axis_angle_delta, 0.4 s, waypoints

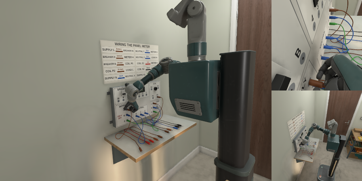R 602 -19 165, 62 28 -73, -2 -93 -37, 9, tips 15 30 105, 18 63 108, 6 45 64, -10 43 57, -23 42 51. Base. Camera -235 580 474, 76 -63 -15, -64 -76 -6

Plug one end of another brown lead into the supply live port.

position: -0.1 0.0 0.1; rotation: 0.28 0.68 0.68 0.1; gripper: 1.2; thumb: 0.2 -0.2 0.1; index: -0.1 0.3 0.0; middle: 0.0 0.0 0.8; ring: 0.0 -0.2 0.8; little: 0.1 -0.2 0.6
base: 0.0 0.0 0.0
